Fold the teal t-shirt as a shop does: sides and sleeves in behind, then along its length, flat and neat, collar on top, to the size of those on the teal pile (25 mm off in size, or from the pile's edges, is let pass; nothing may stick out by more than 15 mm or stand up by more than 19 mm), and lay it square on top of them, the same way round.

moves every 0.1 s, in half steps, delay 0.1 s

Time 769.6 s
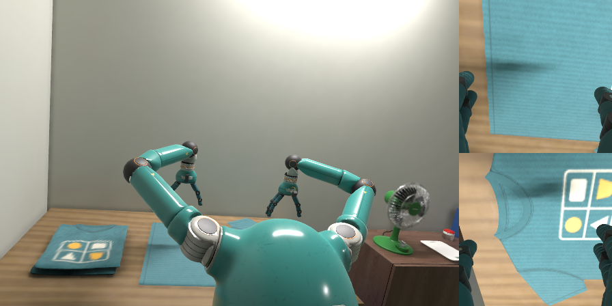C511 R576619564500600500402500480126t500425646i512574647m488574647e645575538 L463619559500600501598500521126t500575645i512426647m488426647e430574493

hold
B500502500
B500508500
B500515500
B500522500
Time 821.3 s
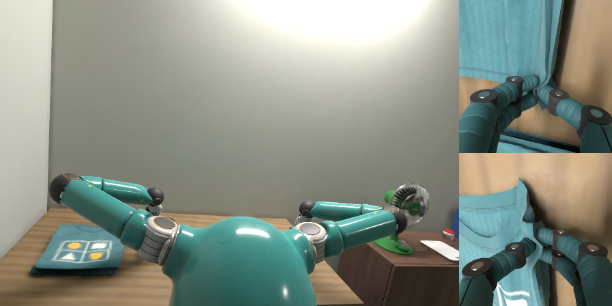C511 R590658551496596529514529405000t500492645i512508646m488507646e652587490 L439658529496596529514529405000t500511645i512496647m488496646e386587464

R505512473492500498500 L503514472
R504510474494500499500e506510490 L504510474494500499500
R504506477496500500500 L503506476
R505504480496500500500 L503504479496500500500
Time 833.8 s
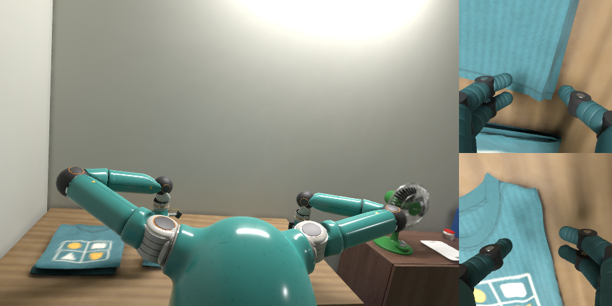C511 R586648532500600503491503400050t500466645i512533646m488533646e651585493 L449647517500600503537503407050t500534645i512467647m488467647e390582471

R455472497497532501500 L541470549500468500500
R448472497499534502500 L545472554500468500500
R444474497499534502500 L550474557500466500500
R442476496499534502500e457468549 L552478561500466500500
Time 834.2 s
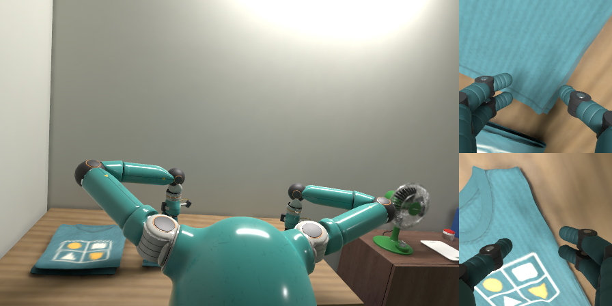C511 R574640531501600502463502407050t500466645i512534646m488533646e643580506 L459640529499600502561502421050t500534645i512467647m488467647e400577487

R440480495499534502500 L555480565500468500500
R436482495499532502500 L558482567501468498500e561484559
R434484494499532502500 L560484568501468498500
R434486494500532500500 L560486568500468500500
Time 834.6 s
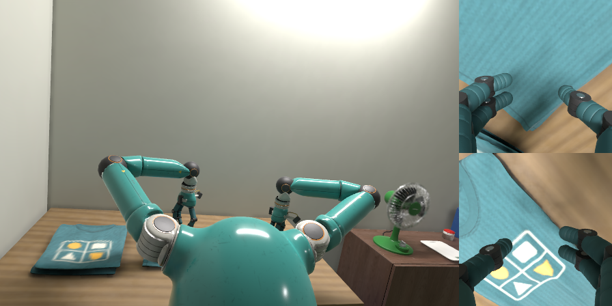C511 R562636530501600502444502417050t500466645i512533646m488533646e635575514 L470636541499600501577502436050t500534645i512467647m488467647e410575498

R434490494500532500500 L560490568500468500500
R434492494499532502500 L558492567501468498500
R437494493499530502500e438472531 L558494564501470498500
R440496492499530502500e441474526 L557498561502472501500
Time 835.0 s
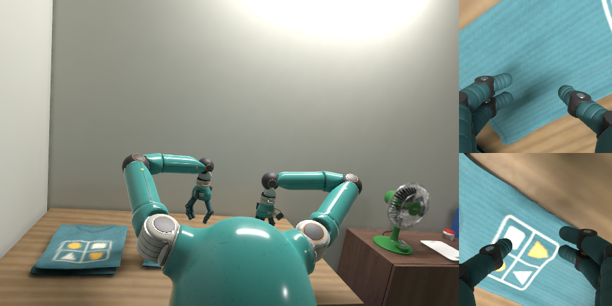C511 R546633529501600501423501436050t500466645i512534646m488533646e618567526 L485633558500600500592500460050t500534645i512467647m488467647e430575511

R441500493499530502500e442480524 L553500559502472501500
R446502494499528502500e444484520 L549502554501472498500
R447504495499526502500e449486516 L545504550501474498500
R455506494499524502500e453488512 L542506543503476499500
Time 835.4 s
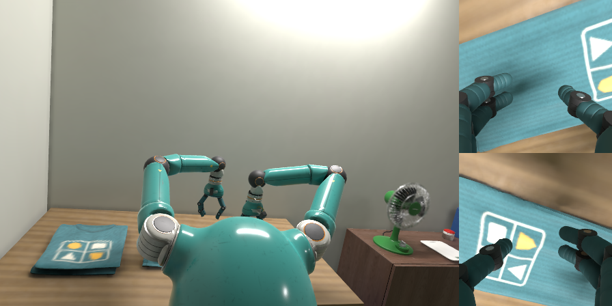C511 R534633528501600501412501452050t500466645i512534646m488533646e608564530 L496633569500600500598500478050t500534645i512467647m488467647e442576517

R459506495499524502500 L539506539502476501500
R464506495500522500500 L534506536500476500500
R468510495500520500500 L529510529501478498500
R473510495499520502500 L525510524503482499500
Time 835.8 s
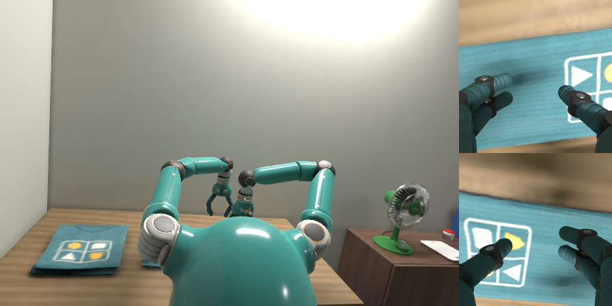C511 R525635526500600500405500469050t500466645i512533646m488533646e598561532 L504634577500600499600500497050t500534645i512467647m488467647e457579520

R475508495499518502500 L520510521502482501500
R480508495500516500500 L518510517500484500500
R486508496500514500500 L513508513500486500500
R492506498 L508506507
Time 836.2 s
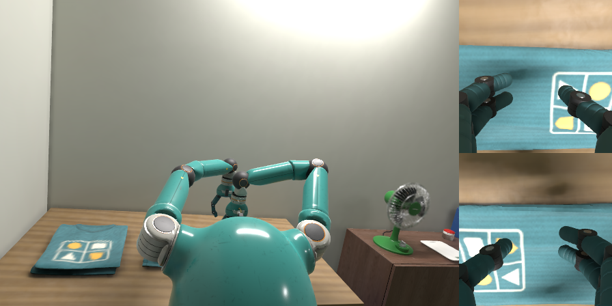C511 R519637526500600500402500482050t500466645i512534646m488533646e592561534 L509637582500600500599500511050t500534645i512467647m488467647e465583522

hold
R500500500
hold
R500502500 L500500500
R500510500 L500508500
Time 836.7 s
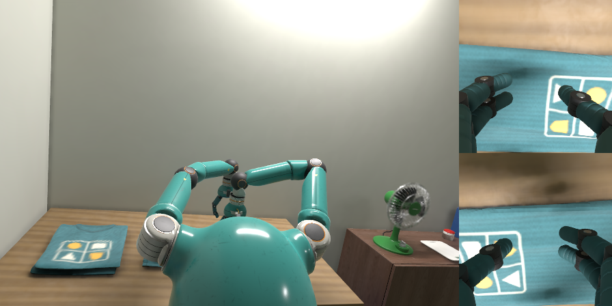C511 R518637525500600500401500485050t500466645i512533646m488533646e591561534 L510637583500600500599500514050t500534645i512467647m488467647e467583522

R500518500 L500518500
R500526500 L500528500
R500530500e492506505 L498532499
R499534502 L498536499
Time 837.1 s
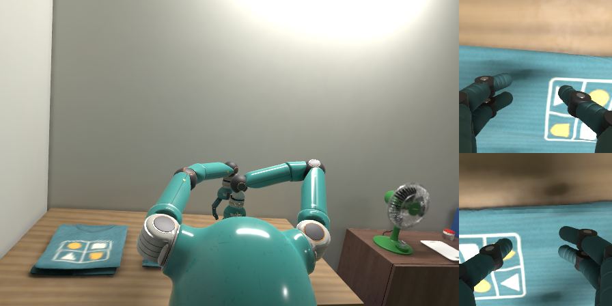C511 R518642525500600500401500485050t500466645i512534646m488533646e590563536 L510642583500600500599500514050t500534645i512467647m488467647e466586522

R498536499502502501500 L500538500
R500540500 L500538500500498500500
R500540500500500500500 L500540500
R498540499 L498540499
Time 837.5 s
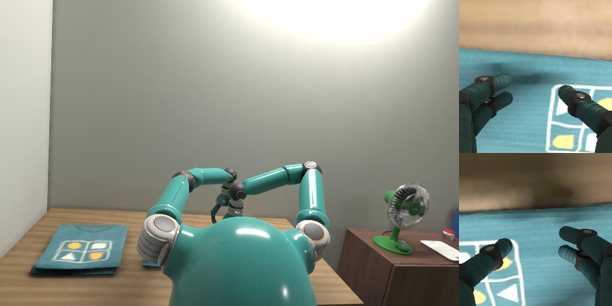C511 R518649526500600500401500486050t500466645i512534646m488533646e588565537 L510649583500600500599500514050t500534645i512467647m488467647e465589523

R498538499 L498538499
R500534500e489512507 L498536499
R500532500e490508506 L500532500
R500528500 L500528500
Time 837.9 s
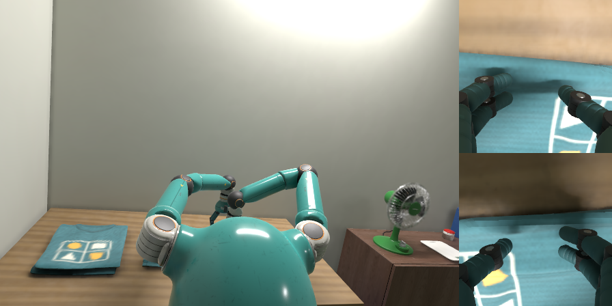C511 R518658526500600500401500486050t500466645i512534646m488533646e585569540 L510658583500600500599500514050t500534645i512467647m488467647e464593524

R500522500 L500524500
R500512500
L500504500
hold
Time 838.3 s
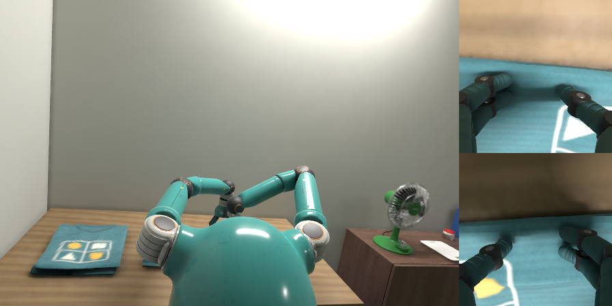C511 R518662526500600500401500486050t500466645i512534646m488533646e584571541 L510662583500600500599500514050t500534645i512467647m488467647e464596524

R500500500
hold
R500504500 L500502500
R500506500 L500504500
R500506500 L500506500
R500506500 L500508500
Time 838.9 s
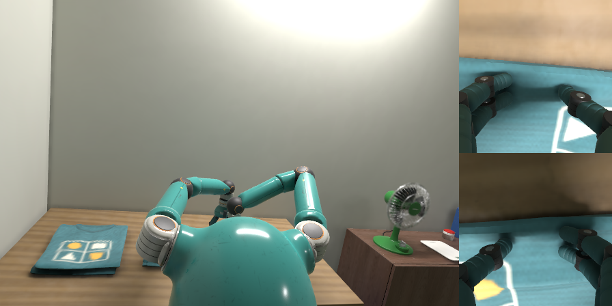C511 R518663526500600500401500486050t500466645i512533646m488533646e583571541 L510663583500600500599500514050t500534645i512467647m488467647e464596524

R500506500 L500508500
R500506500 L500506500
R500506500 L500506500
R500506500
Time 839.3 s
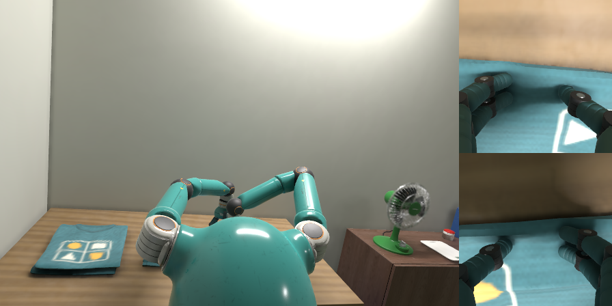C511 R518664526500600500401500486050t500466645i512533646m488533646e583572541 L510664583500600500599500515050t500534645i512467647m488467647e464597524

R500506500
R500506500 L500506500
Ri500500501m500500501
L500506500
hold
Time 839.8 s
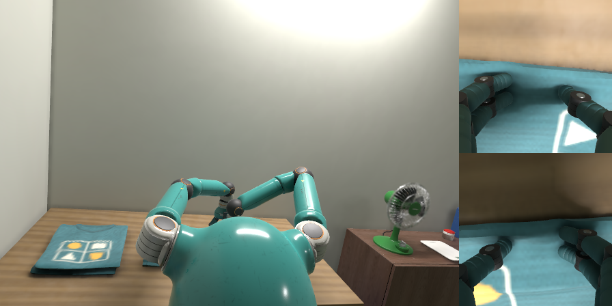C511 R518665526500600501401500486050t500465645i512533647m488532647e583573542 L510665583500600500599500515050t500534645i512467647m488467647e464597524

Rt500501501
hold
Rm500501500
Rt500505500i500495500m500496500 Lt500496500i500504500m500504500
R502506501t500506500m500495500 L502506501t500495500i500505500m500505500
R504506500i500495500 L504508500
R506506501t500506500i500495500m500495500 L506508501t500495500i500505500m500505500
R508506502t500506500i500494500m500495500 L506506501t500495500i500505500m500505500
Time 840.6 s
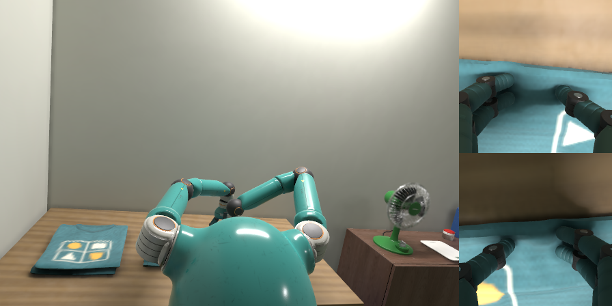C511 R518665526500600501401500486043t500469646i512530647m488529647e583573542 L510665583499600500599501515044t500530645i512469646m488470647e465597524

R508506502t500506500m500495500 L506508501t500495500m500505500
R506506501t500506500i500494500m500495500 L506508501t500495500i500505500m500505500
R506506501t500506499i500494500m500495500 L506506501t500495500m500505500
R508508502t500507499i500494500m500495500 L507508500t500495500i500504500m500505500
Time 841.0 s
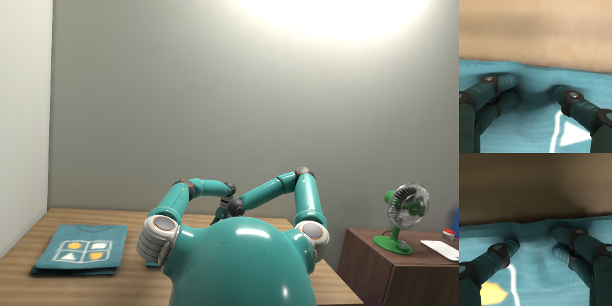C511 R519665526500600501401500486032t500475646i512524647m488524647e585573541 L511665583499600500599501515034t500525645i512473646m488474647e466597524

R508506502i500494500m500495500 L509508501t500495500i500504500m500505500
R506506501t500505500i500494500m500495500 Lt500495500i500504500m500505500
R506506501t500505500i500494500m500495500 L506506501t500495500i500504500m500505500
R508506502t500505500i500494500m500495500 L506508501t500495500i500504501m500505500
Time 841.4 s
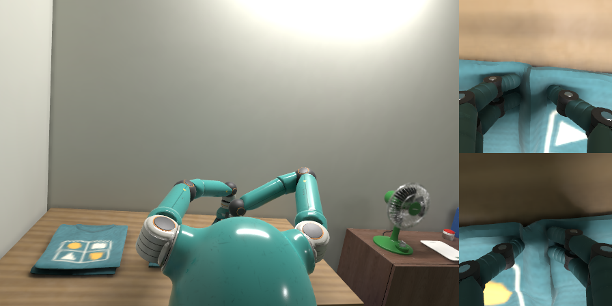C511 R520665526500600501401500486023t500480645i512520647m488520647e585573541 L512665583499600500599501515026t500520645i512476646m488477647e467597524

R508508502t500505500i500494500m500495500 L506508501t500495500m500505500
R508508502t500505500i500494500m500495500 L506506501t500495500i500504501m500505500
R509506501t500505500i500494500m500495500 L508508502t500495500i500505500m500505500
R509506501t500506500i500494500m500495500 L508508502t500494500i500505500m500505500
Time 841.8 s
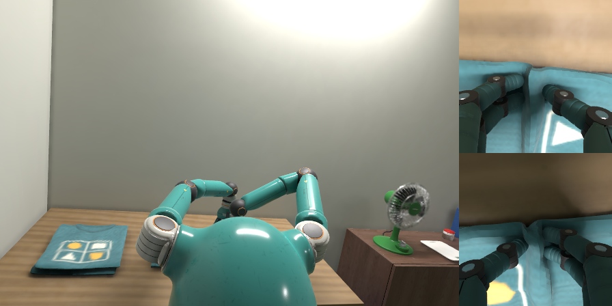C511 R521665526499600500401499486013t500485646i512514647m488515647e587573541 L513664583499600500599500515017t500515646i512480647m488482647e469598524

R508508502t500506500i500493499m500495500 L507508500t500494500i500505500m500506500
R508508502t500506500i500493499m500494500 L507508500t500494499i500505500
Rt500501499i500497499 Lt500493499i500505500m500506499
R504506500m500496499 Lt500498499i500505500m500502499
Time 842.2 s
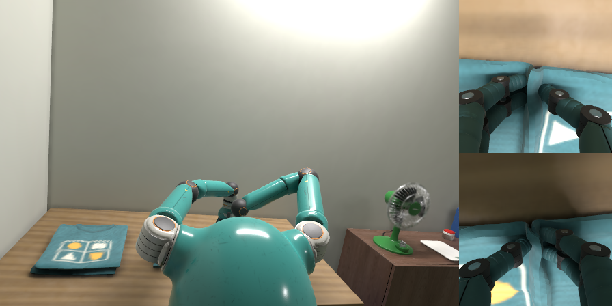C511 R522665526499600501401499486007t500488646i512511648m488513647e588573541 L514664583500600500599500515011t500511646i512483647m488484647e470598524

Rt500511495i500491496m500492496 Li500506500
R503508502t500520491i500485493m500486493 L502508501t500490495i500507497m500508497
Rt500526487i500480491m500482491 Lt500481491i500513495m500515495
Lt500475487i500517492m500519492
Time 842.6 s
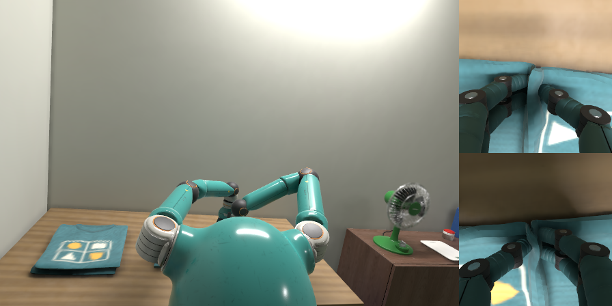C511 R523665526500600500401500486003t500490645i512510646m488510646e588573541 L514664584500600500599500515007t500510646i512486647m488485647e470598524

Rm500483493
Lt500478488
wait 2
R502500501 L500504500499500497500
R502496501 L500500500500502496500
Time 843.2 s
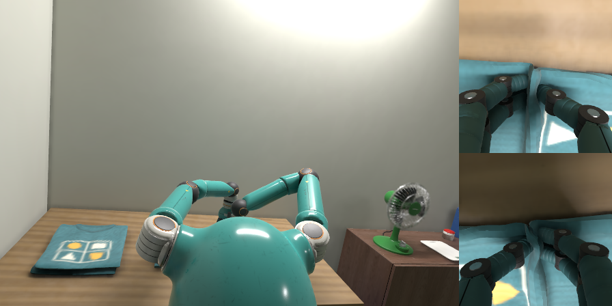C511 R523665526500600500401500486002t500491645i512509646m488510646e588573541 L514664584500600500599500515005t500508645i512486646m488487646e470598524

R500490500t500522488 L499494502500502496500
R500486500 L499488502500500496500
R500480500 L500482500501500494500
R500476500 L500476500500500493500
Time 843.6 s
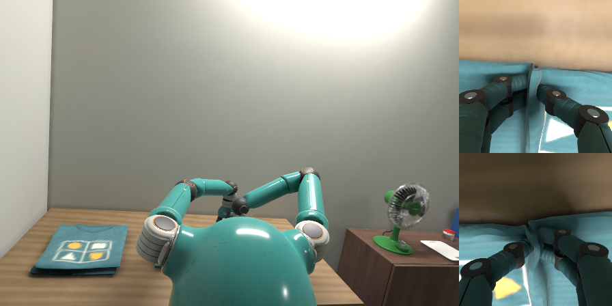C511 R523662526500600500401500486001t500491645i512509647m488510646e589572540 L514662584503600501599497514004t500508645i512486646m488487646e468597524

R500472500 L499472502500500493500
R500470500 L499470502501500491500
R500468500 L498466499501500491500
R500466500499500502500 L498464499501500491500
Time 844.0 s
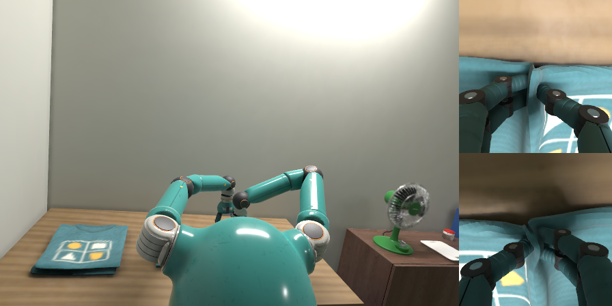C511 R523656526500600500401500486001t500491645i512509647m488510646e591569539 L514656584509600501599491514004t500508645i512486646m488487646e464594524

R500462500e513480487 L500460500502500489500
R502460501e511478485 L500460500502500489500
R500458500e510482487 L498460499502500489500
R499458502e510482487 L498458499502500489500
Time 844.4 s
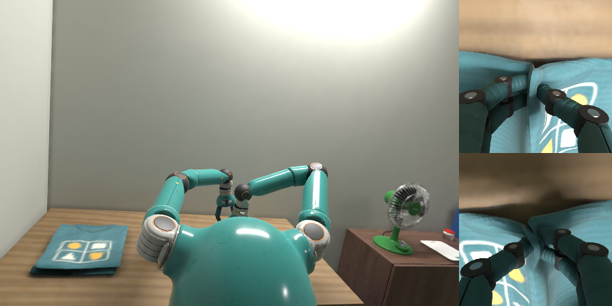C511 R523647526499600500401499486001t500491645i512509647m488510646e594565536 L514647584517599502598483514004t500508645i512486646m488487646e460590523

R499458502 L497456501502500489500
R500456500 L499456502502500489500
R500458500 L500458500502500489500
R500460500 L500460500500500488500
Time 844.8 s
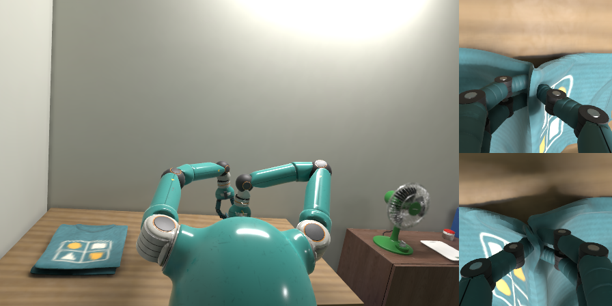C511 R523638526499600500401499486001t500491645i512509647m488510646e596561533 L514638584525597503596475513004t500508645i512487646m488487646e456587522

R499464502 L497464501502500489500
R502468501 L498468499501500491500
R500474500499500502500 L500474500500500493500
R500482500 L499480502501500494500
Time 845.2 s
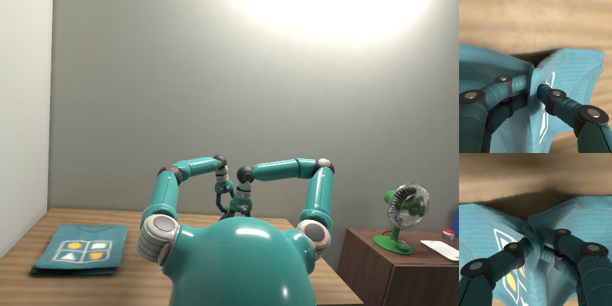C511 R523629526498600499401498486001t500491645i512509647m488510646e598559531 L514630584532595504594468513004t500508645i512487646m488487646e452584521

R500490500 L500490500
hold
L500500500
hold
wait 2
